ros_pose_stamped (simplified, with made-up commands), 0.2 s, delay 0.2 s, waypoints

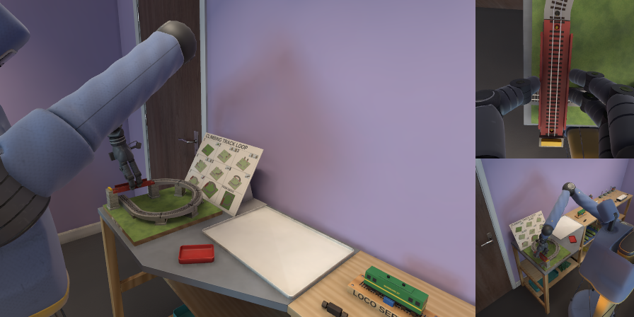R 504 316 110, 22 -2 -98, -3 -100 1, 37, tips 0 -31 176, 15 29 178, -15 29 178. Camera 98 -824 566, 63 72 -29, 76 -66 2
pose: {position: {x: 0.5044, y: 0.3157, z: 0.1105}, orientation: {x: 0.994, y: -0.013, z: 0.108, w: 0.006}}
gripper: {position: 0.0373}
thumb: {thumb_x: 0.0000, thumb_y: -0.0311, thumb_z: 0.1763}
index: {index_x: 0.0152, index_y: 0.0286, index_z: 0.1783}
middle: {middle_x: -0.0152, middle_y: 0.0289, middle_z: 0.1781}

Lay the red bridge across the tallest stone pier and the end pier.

pose: {position: {x: 0.5041, y: 0.3159, z: 0.1188}, orientation: {x: 0.994, y: -0.013, z: 0.108, w: 0.006}}
gripper: {position: 0.0490}
thumb: {thumb_x: 0.0000, thumb_y: -0.0383, thumb_z: 0.1765}
index: {index_x: 0.0152, index_y: 0.0355, index_z: 0.1784}
middle: {middle_x: -0.0152, middle_y: 0.0357, middle_z: 0.1782}
